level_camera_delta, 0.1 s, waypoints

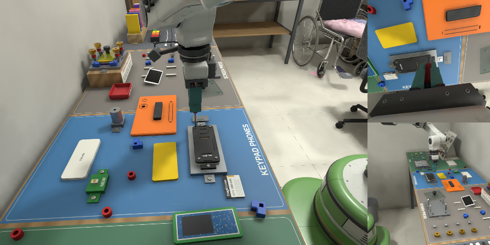R 16 308 476, 0 100 0, -7 0 100, 15. Base. Camera 1208, -3 61 79, 100 4 0

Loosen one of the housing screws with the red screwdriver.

R500501500500499500485 B500500500
